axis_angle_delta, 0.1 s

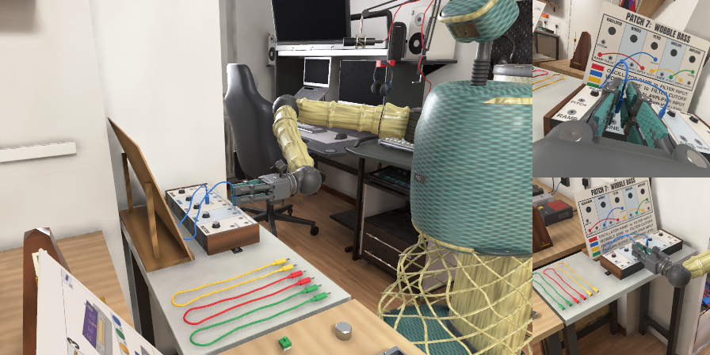R 773 61 105, 94 35 0, 35 -94 1, 10. Base. Camera 846 1029 471, -15 -94 -31, -99 16 -1

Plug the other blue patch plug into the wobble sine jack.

position: 0.0 0.0 -0.2; gripper: 0.1
base: 0.0 0.0 0.0
